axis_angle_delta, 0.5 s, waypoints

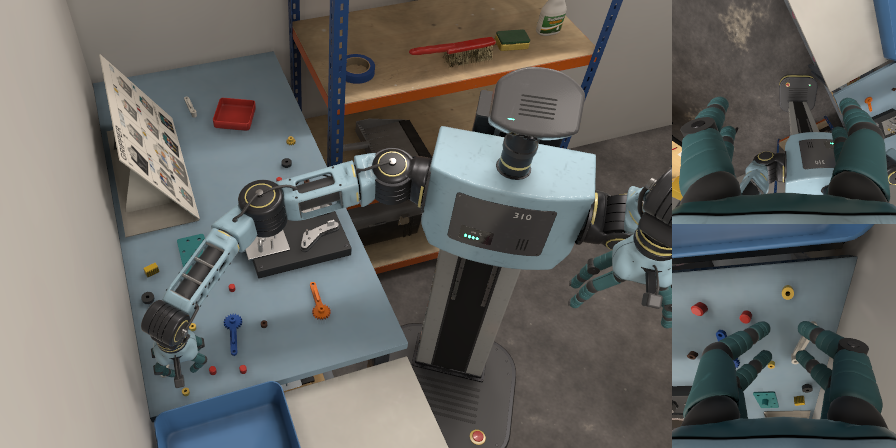R 460 -588 72, -16 -8 -98, 49 -87 -1, 28, tips 19 -22 131, 19 22 131, -19 22 131, -19 -22 131. L 412 166 533, 0 0 -100, 0 -100 0, 112, tips 19 66 131, 19 -66 131, -19 -66 131, -19 66 131. Base. Camera 1083 -117 1375, -63 -15 -76, -25 97 2

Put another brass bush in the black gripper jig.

right position: 1.8 0.2 -4.6; rotation: -0.08 -0.31 0.95 2.7; thumb: 0.0 0.0 0.0; index: 0.0 -0.1 0.0; middle: 0.0 0.0 0.0; ring: 0.0 0.0 0.0
left position: 0.0 0.0 0.0
base: 0.0 0.0 0.0
